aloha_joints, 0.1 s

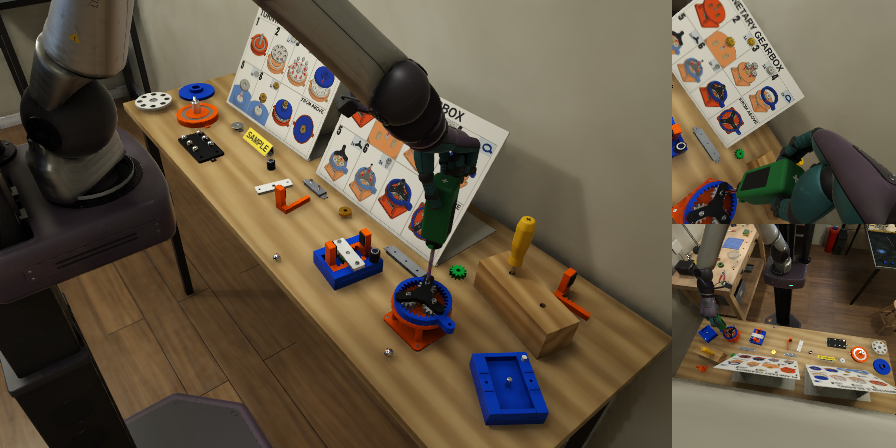R joints 50 31 9 103 55 29 -109, 497 -280 278, 8 -17 -98, 95 30 2, 36, tips 9 20 124, 23 69 125, 6 72 125, -10 43 56, -22 42 51. Torso joints 855. Base. Camera -17 -722 762, 44 62 -64, 82 -58 0
[0.875, 0.535, 0.162, 1.800, 0.953, 0.504, -1.908, 0.37, 0.009, 0.020, 0.124, 0.023, 0.069, 0.125, 0.006, 0.072, 0.125, -0.010, 0.043, 0.056, -0.022, 0.042, 0.051, 0.855, 0.000, 0.000, 0.000]

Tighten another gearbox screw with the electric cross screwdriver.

[0.881, 0.544, 0.166, 1.802, 0.961, 0.497, -1.918, 0.21, 0.019, 0.052, 0.114, 0.022, 0.054, 0.121, 0.005, 0.056, 0.120, -0.010, 0.042, 0.056, -0.021, 0.041, 0.052, 0.855, 0.000, 0.000, 0.000]
